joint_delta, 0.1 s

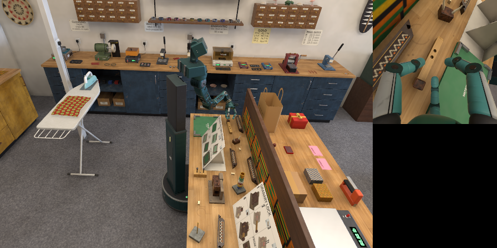R joints -25 25 72 -52 -92 -154, 476 22 105, -30 -59 -75, -92 38 8, 48, tips 0 -33 153, 28 16 153, -28 16 153. Torso joints 796. Base. Camera -755 -1516 1411, 35 73 -59, 91 -42 3

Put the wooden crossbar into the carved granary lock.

R465513424492540445501i500501500m500501500
